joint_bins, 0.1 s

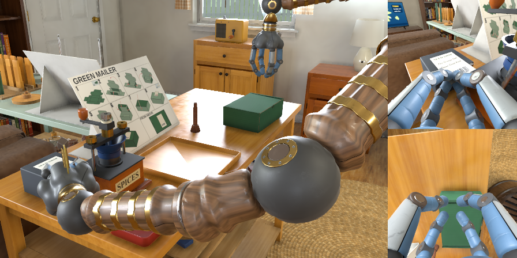R joints 69 89 -101 90 89 -77 -108, 683 -534 172, 3 0 -100, -64 77 -2, 30, tips 0 -25 179, 25 0 179, 0 25 179, -25 0 179. L joints 69 58 -99 63 -15 32 -156, 865 439 78, 80 -55 -21, -28 -67 69, 5, tips 0 12 180, 12 0 181, 0 -13 180, -13 0 181. Torso joints 350. Base. Camera 166 997 537, 46 -81 -37, -87 -49 0

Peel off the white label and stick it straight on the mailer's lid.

128 128 128 128 128 128 128 38 128 128 128 128 128 128 128 128 128 128 128 128 128 128 128 128 128 128 128 0 128 125 127 125 128 126 128 130 126 133 128 126 128 128 128 128
